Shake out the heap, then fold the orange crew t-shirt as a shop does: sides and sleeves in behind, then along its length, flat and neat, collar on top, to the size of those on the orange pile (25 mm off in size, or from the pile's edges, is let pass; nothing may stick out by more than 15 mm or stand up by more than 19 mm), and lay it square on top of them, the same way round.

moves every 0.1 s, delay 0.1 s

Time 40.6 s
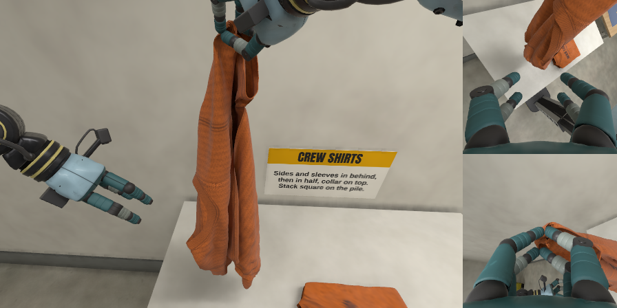C532 R502500339456526586555584503000t519500629i519514630m481506628r481493627e594513266 L454573320557580520573462444060t519539631i519462631m481462631r481538631e379557253 E503532

L508480503511510487500
L509480502514507487500
L509481502515506488500
L509480501516505488500
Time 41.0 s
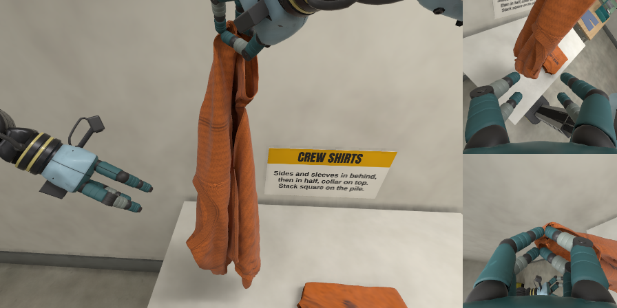C532 R502500339456526586555584503000t519500629i519514630m481506628r481493627e594513266 L457566321570568521560460431060t519539631i519462631m481462631r481538631e378557251 E503532

L509480501516505488500
L509480502516505488500
L509480502516505488500
L509480502516505488500
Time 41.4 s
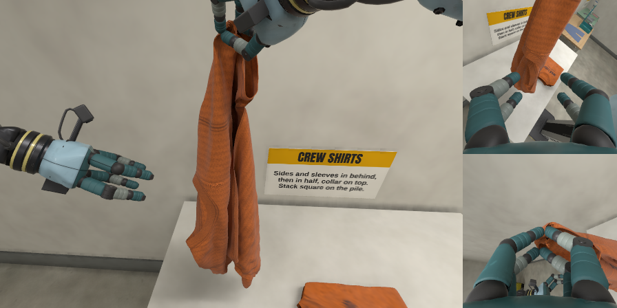C532 R502500339456526586555584503000t519500629i519514630m481506628r481493627e594513266 L460559323580553528550466421060t519539631i519462631m481462631r481538631e377557247 E503532

L509480502516505488500
L509479501516505487500
L510479501516505488500
L510479501516505488500
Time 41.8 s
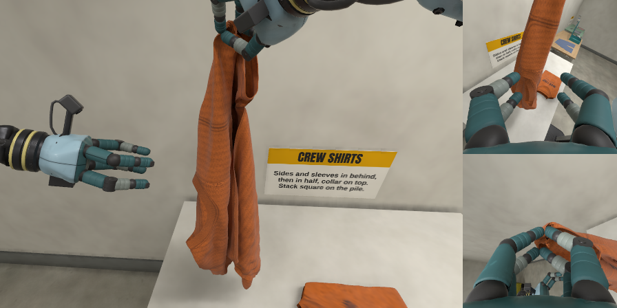C532 R502500339456526586555584503000t519500629i519514630m481506628r481493627e594513266 L462553324588537531541475412060t519539631i519462631m481462631r481538631e377557244 E503532

L510479501515505488500
L510479501515505487500
L510479501516505487500
L510480501516505488500
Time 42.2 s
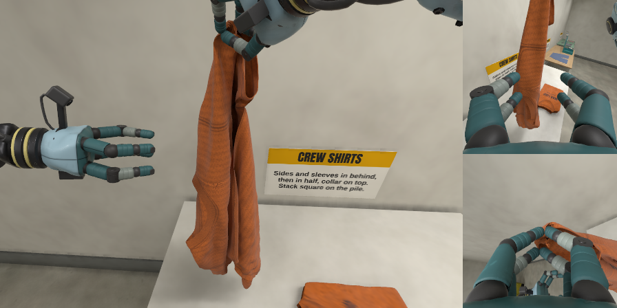C532 R502500339456526586555584503000t519500629i519514630m481506628r481493627e594513266 L465545325593519530533486407060t519539631i519462631m481462631r481538631e377557245 E503532

L509482501513504490500
L508486500510503492500
L506491499506502495500
hold
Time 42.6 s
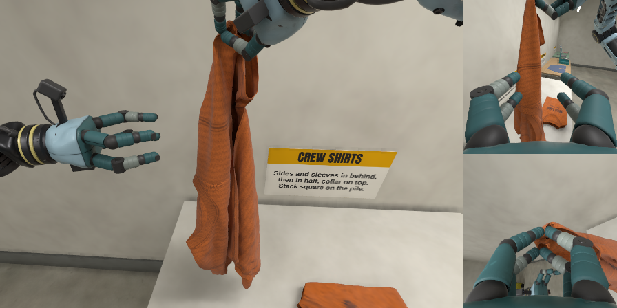C532 R502500339456526586555584503000t519500629i519514630m481506628r481493627e594513266 L468539325596503527527498404060t519539631i519462631m481462631r481538631e377558247 E503532

hold
L501499498
hold
hold
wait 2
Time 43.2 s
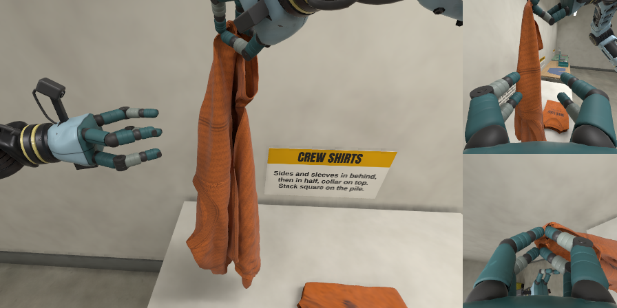C532 R502500339456526586555584503000t519500629i519514630m481506628r481493627e594513266 L469538325596500527527499404060t519539631i519462631m481462631r481538631e377559248 E503532

L502500497
hold
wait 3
R502499498500498500500
R502499498500494500500
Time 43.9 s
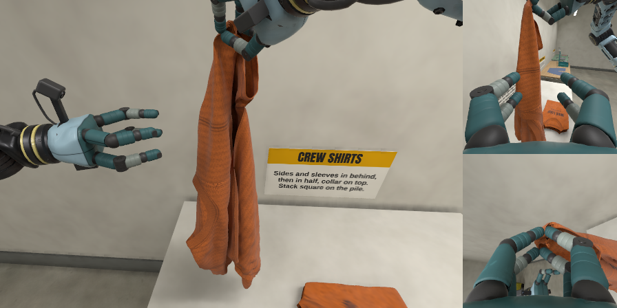C532 R502500339456526586555584503000t519500629i519514630m481506628r481493627e594513266 L469538325596500527527499404060t519539631i519462631m481462631r481538631e377559247 E503532

R503499497500490500500
R504500497500487501500 L502499498
R505500497500485500500
R504500497500484500500 L502499498501500500500
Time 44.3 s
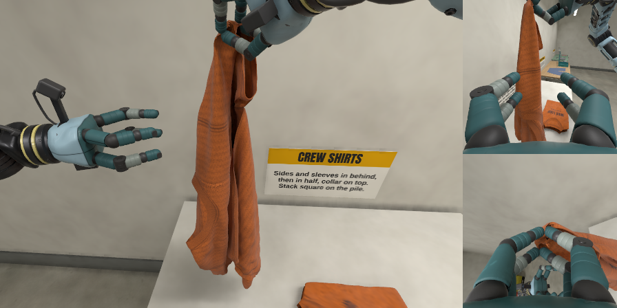C532 R503500338448526581555583508000t519500629i519514630m481506628r481493627e597515267 L469538325596500527527499404060t519539631i519462631m481462631r481538631e378559247 E503532

R504499496501483500500
R503499496501483501500
R504499497501483501500
R504498497500483501500
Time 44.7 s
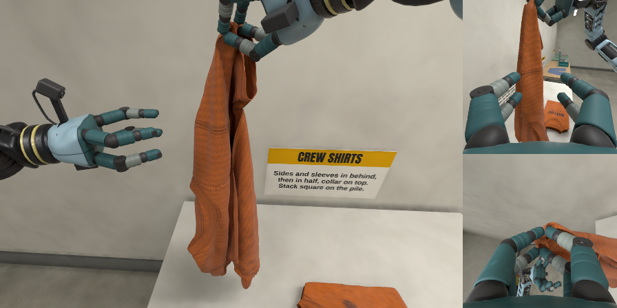C532 R503500337434526570552583518000t519500629i519514630m481506628r481493627e601521269 L469538325596500527527500404060t519539631i519462631m481462631r481538631e377559247 E503532

R504499497500483500500
R503499497500483500500
R503500497500484500500
R502500497500484501500
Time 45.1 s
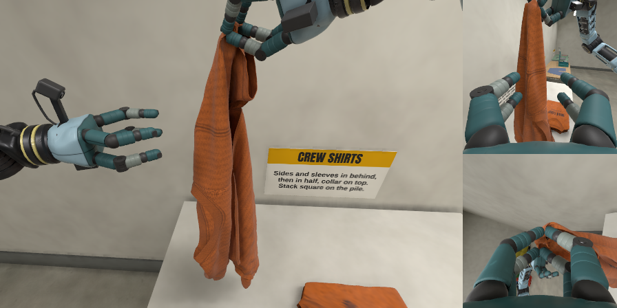C532 R503500337422526556548583527000t519500629i519514630m481506628r481493627e602527272 L469538325596500527527500404060t519539631i519462631m481462631r481538631e377559247 E503532

R503499497500484501500
R503499497500483501500
R503499497500483500500m500469475
R502500497501483500500
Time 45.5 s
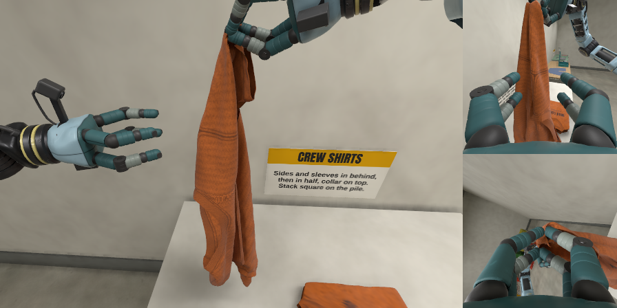C532 R504500336413526541542584535000t519500629i519514630m481504627r481495627e601532276 L469538325596500527527500404060t519539631i519462631m481462631r481538631e377559247 E503532

R502500497501483500500
R502500497500484500500
R502499497500484501500
R502499497500484501500
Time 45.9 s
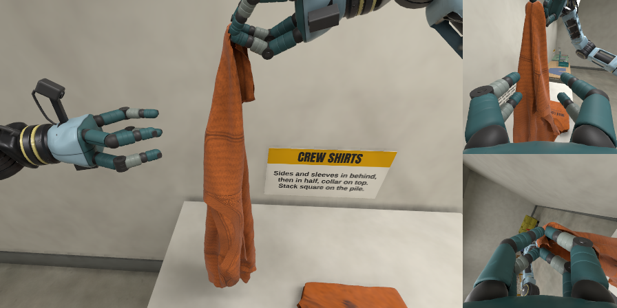C532 R504500335406526524534584543000t519500629i519514630m481504627r481495627e597535280 L469538325596500527527500404060t519539631i519462631m481462631r481538631e377559247 E503532

R502500497500483501500
R502500497500484500500
R502500497500486500500
R502500497501489500500
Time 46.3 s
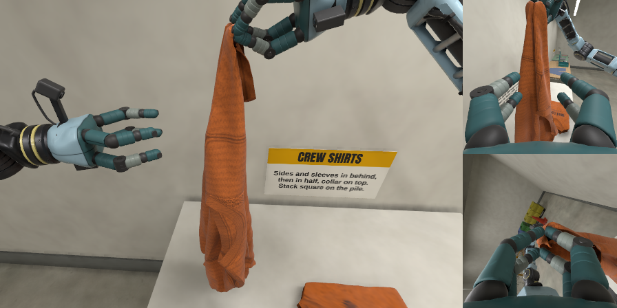C532 R505500334404526506525584548000t519500629i519514630m481504627r481495627e592537284 L469538325596500527527500404060t519539631i519462631m481462631r481538631e377559247 E503532

hold
hold
R501499497500499500500
hold
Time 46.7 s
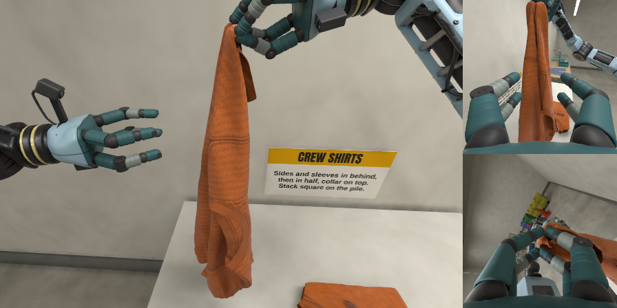C532 R505500334403526496520583551000t519500629i519514630m481504627r481495627e588537286 L469538325596500527527500404060t519539631i519462631m481462631r481538631e377559247 E503532

hold
hold
hold
hold
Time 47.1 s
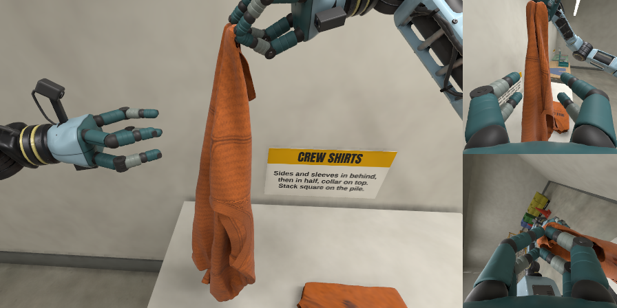C532 R505500334404526496520584551000t519500629i519514630m481504627r481495627e588536286 L469538325596500527527500404060t519539631i519462631m481462631r481538631e377559247 E503532

hold
hold
hold
hold
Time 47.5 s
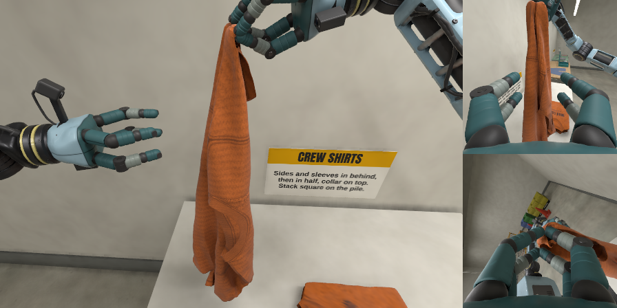C532 R505500334404526496520584551000t519500629i519514630m481504627r481495627e588536286 L469538325596500527527500404060t519539631i519462631m481462631r481538631e377559247 E503532

hold
hold
hold
hold
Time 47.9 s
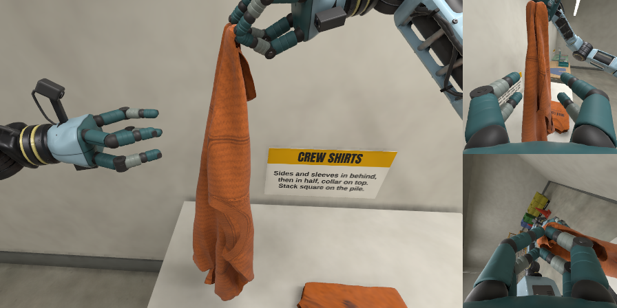C532 R505500334404526496520584551000t519500629i519514630m481504627r481495627e588536286 L469538325596500527527500404060t519539631i519462631m481462631r481538631e377559247 E503532

hold
hold
hold
hold
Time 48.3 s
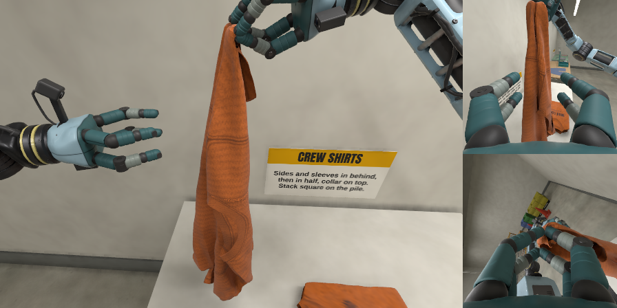C532 R505500334404526496520584551000t519500629i519514630m481504627r481495627e588536286 L469538325596500527527500404060t519539631i519462631m481462631r481538631e377559247 E503532

hold
hold
hold
hold
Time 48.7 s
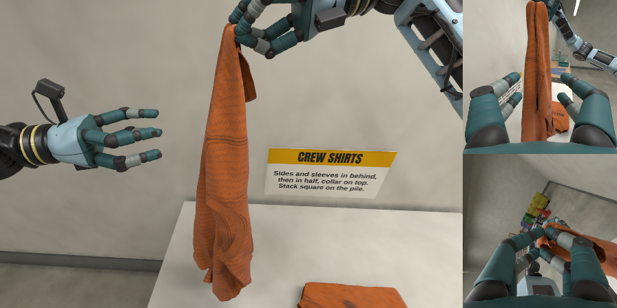C532 R505500334404526496520584551000t519500629i519514630m481504627r481495627e588536286 L469538325596500527527500404060t519539631i519462631m481462631r481538631e377559247 E503532

hold
hold
hold
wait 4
L505499499500501500500t500489500i500511500m500511500r500489500
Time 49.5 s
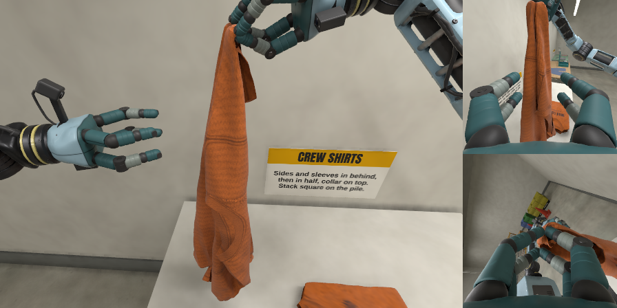C532 R505500334404526496520584551000t519500629i519514630m481504627r481495627e588536286 L469538325596500527527500404060t519539631i519462631m481462631r481538631e377559247 E503532

L509500499500503500500t500488500i500512500m500512500r500488500
L514500500500505500500t500488500i500512500m500512500r500488500
L518500500500506500500t500496500i500507499m500507499r500493499e506505521
L521500501500507500500t500486496i500522493m500522493r500478493e508504524
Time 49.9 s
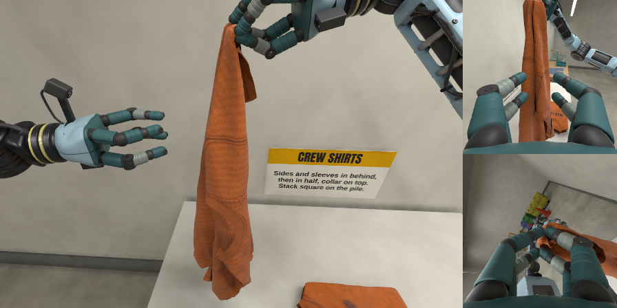C532 R505500334404526496521584551000t519500629i519514630m481504627r481495627e588536286 L472538325597500523523500403037t519526631i519473631m481473631r481527631e378560250 E503532

L523500500500507500500t500495499i500508498m500508498r500492498
L523500500500507500500t500488496i500518494m500518494r500482494
L523499500500507500500t500506502i500491503m500491503r500509503
L523499500500506500500
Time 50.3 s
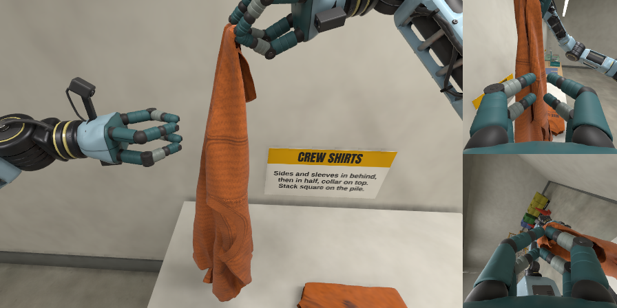C532 R505501334404526496521584551000t519500629i519514630m481504627r481495627e588536286 L479538326599500515515500401011t519516628i519489627m481489627r481511627e381561257 E503532

L523499499500505500500
L523499499t500503501
L522500499
L522499498
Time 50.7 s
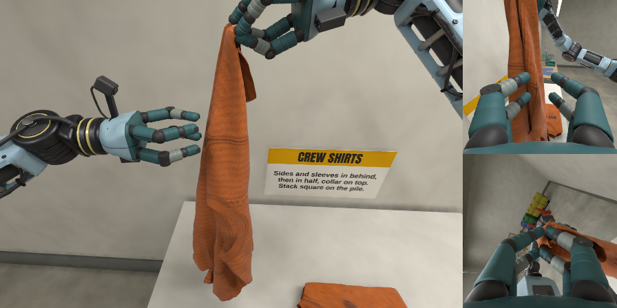C532 R505500334404526496521584551000t519500629i519514630m481504627r481495627e588536286 L486538326600500509509500400031t519524631i519477631m481477631r481523631e384563264 E503532

L522499498
L519499498
L515499498
L509500498
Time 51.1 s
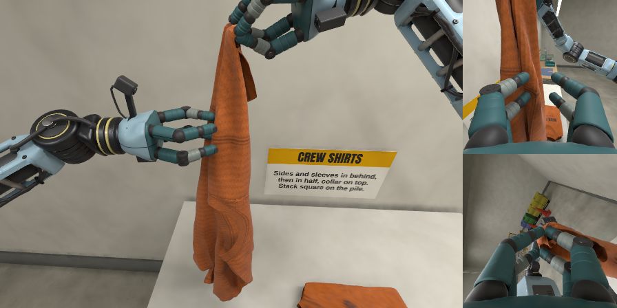C532 R505500333404526496520584551000t519500629i519514630m481504627r481495627e588537286 L493538326600500509509500400032t519524631i519477631m481477631r481523631e387563269 E503532

hold
hold
hold
hold
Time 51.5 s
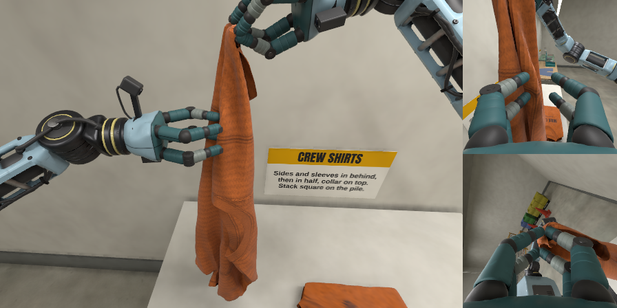C532 R505500333404526496520584551000t519500629i519514630m481504627r481495627e588536286 L494538326600500509509500400032t519524631i519477631m481477631r481523631e388563270 E503532

hold
hold
hold
L500499498
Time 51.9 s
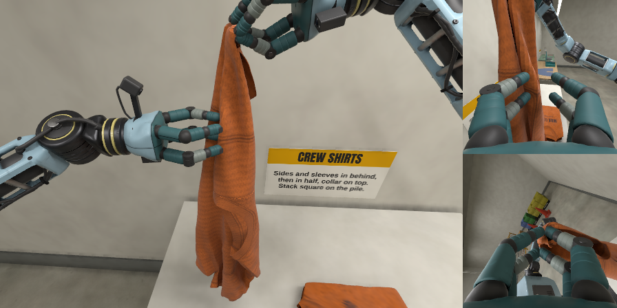C532 R505500334404526496520584551000t519500629i519514630m481504627r481495627e588537286 L494538326600500509509500400032t519524631i519477631m481477631r481523631e388563270 E503532

hold
hold
hold
hold
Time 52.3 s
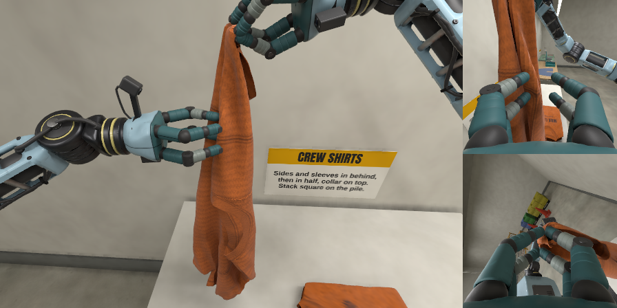C532 R505500333404526496520584551000t519500629i519514630m481504627r481495627e588537286 L494538326600500509509500400032t519524631i519477631m481477631r481523631e388563270 E503532

hold
hold
hold
hold
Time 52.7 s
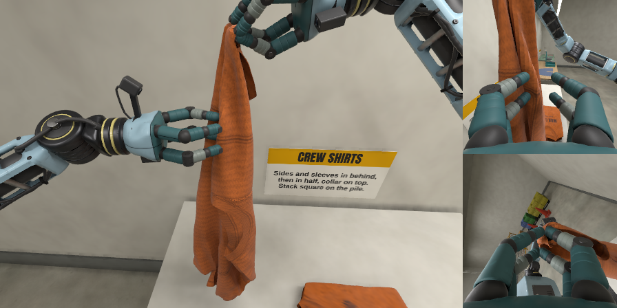C532 R505500334404526496520584551000t519500629i519514630m481504627r481495627e588537286 L494538326600500509509500400032t519524631i519477631m481477631r481523631e388563270 E503532

hold
hold
hold
hold
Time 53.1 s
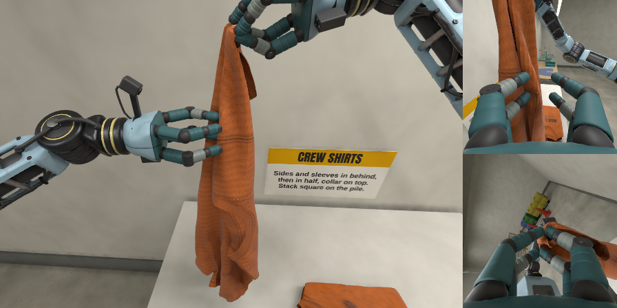C532 R505500333404526496520584551000t519500629i519514630m481504627r481495627e588537286 L494538326600500509509500400032t519524631i519477631m481477631r481523631e388563270 E503532

hold
hold
hold
hold
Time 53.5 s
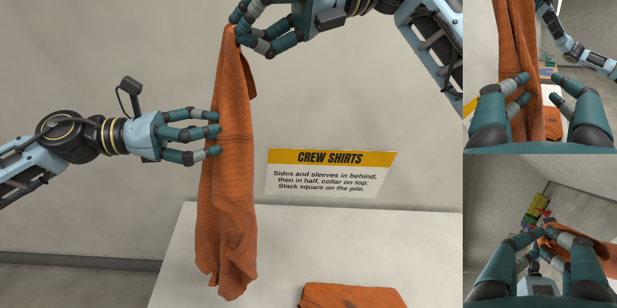C532 R505500333404526496520584551000t519500629i519514630m481504627r481495627e588537286 L494538326600500509509500400032t519524631i519477631m481477631r481523631e388563270 E503532

hold
hold
hold
hold
hold
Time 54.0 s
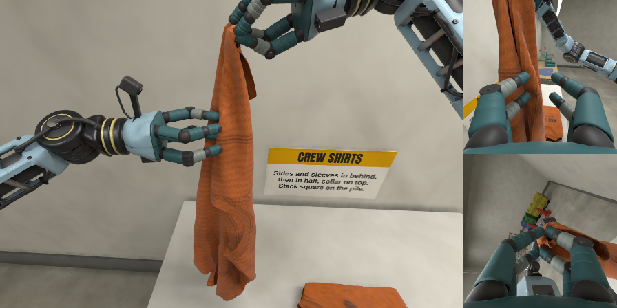C532 R505500333404526496520584551000t519500629i519514630m481504627r481495627e588537286 L494538326600500509509500400032t519524631i519477631m481477631r481523631e388563270 E503532

hold
hold
hold
hold
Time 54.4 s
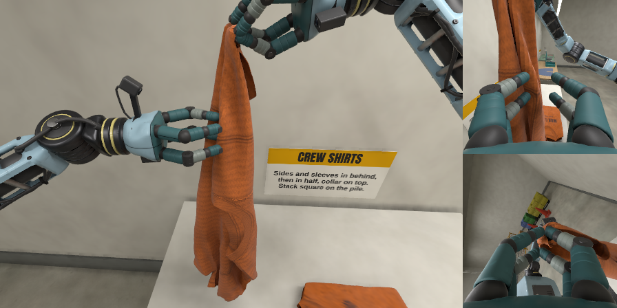C532 R505500333404526496520584551000t519500629i519514630m481504627r481495627e588537286 L494538326600500509509500400032t519524631i519477631m481477631r481523631e388563270 E503532

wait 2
L501500499500498500500
L502500498500495500500
L503500498500490500500
L504500498500487501500
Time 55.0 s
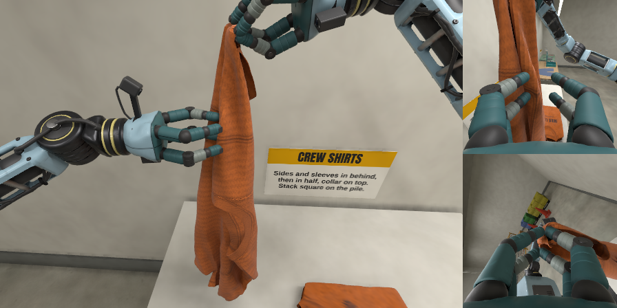C532 R505500333404526496520584551000t519500629i519514630m481504627r481495627e588537286 L494538326599500511511499401032t519524631i519477631m481477631r481523631e387563269 E503532

L504499498500485501500
L505500498500484500500
L505500498501484500500
L505500498501484500500
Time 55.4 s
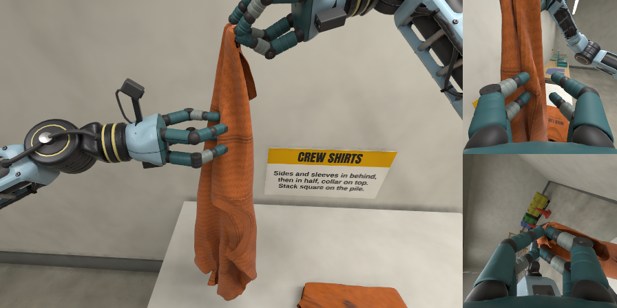C532 R505500333404526496520584551000t519500629i519514630m481504627r481495627e588537286 L495539327596501527527499404032t519524631i519477631m481477631r481523631e385559266 E503532

L504499498501487500500
L503498497500490500500
L508498494500494500500e504458492
L507499495500494500500
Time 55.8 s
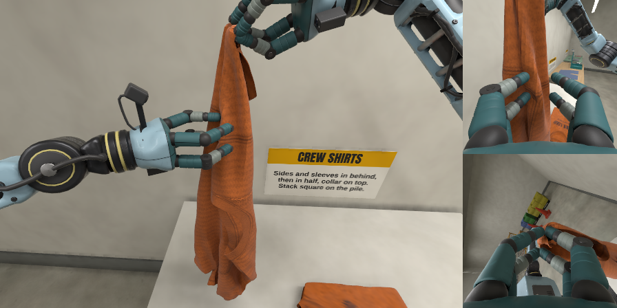C532 R505500334404526496520584551000t519500629i519514630m481504627r481495627e588537286 L497539327591500542542500409032t519524631i519477631m481477631r481524631e383551262 E503532

L505500496500492500500
L500500500500487500500e522423475
L498499502500483501500e526432477
L499499503500481501500e526447484
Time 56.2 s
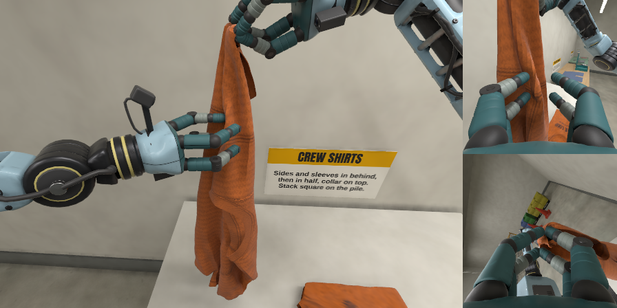C532 R505500334404526496520584551000t519500629i519514630m481504627r481495627e588536286 L499539326588499548548500412032t519524631i519477631m481477631r481524631e387530257 E503532

L500500502500483501500e523462491
L502502501500486501500e520473495
L501502500499490501500
hold
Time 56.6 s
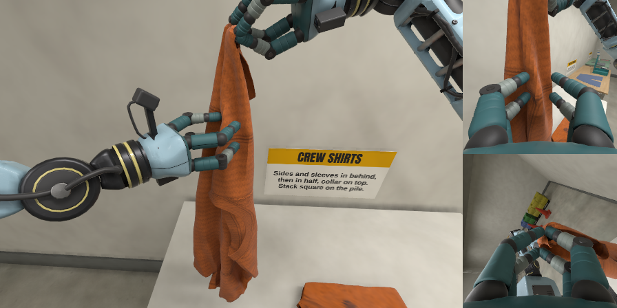C532 R505500334404526496520584551000t519500629i519514630m481504627r481495627e587537286 L498539328577499564564500423032t519524631i519477631m481477631r481524631e394516253 E503532

hold
L501500498
hold
hold
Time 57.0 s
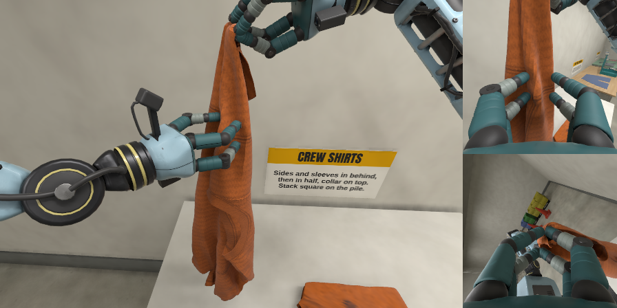C532 R505500334404526496520584551000t519500629i519514630m481504627r481495627e587536286 L498539328574500567567500426032t519524631i519477631m481477631r481524631e397513252 E503532

hold
hold
hold
hold
